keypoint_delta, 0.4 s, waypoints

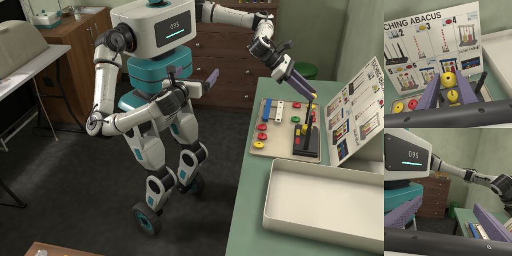R -10 535 1094, 35 7 93, 94 -3 -35, 128. L 403 640 1071, 72 62 -31, -39 0 -92, 37. Base. Camera 1645, -3 58 81, 100 6 0

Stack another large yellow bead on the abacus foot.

R500500500 L505568497506500510497500492 B500500500
